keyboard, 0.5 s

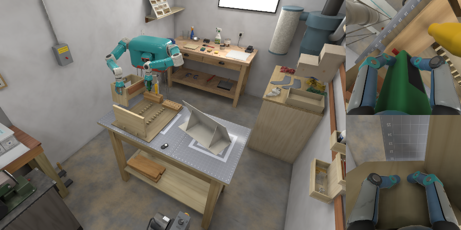R -486 1009 1557, -1 100 -7, 24 -7 -97, 21, tips 0 -17 121, 18 0 122, 0 18 123, -19 0 122. L -234 1000 1668, -3 100 -1, 88 2 -48, 35, tips 0 25 121, 25 0 122, 0 -23 121, -23 0 121. Base. Camera 2123, 0 63 77, 100 0 0

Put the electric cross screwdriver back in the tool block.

R> x15 L> a2 r3 s3 x15
